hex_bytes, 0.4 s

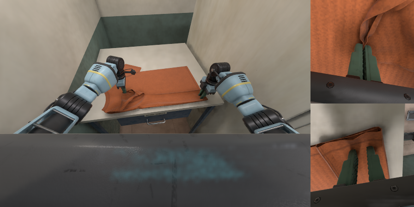R 310 549 457, -11 99 -2, 15 0 -99, 16. L -212 544 495, 0 100 -5, 14 -5 -99, 2. Base. Head 0 54. Camera 715, 0 81 58, 100 0 0

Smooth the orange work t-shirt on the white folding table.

7DB7E6693800800800DA2813793706897816801FFF800800800800800
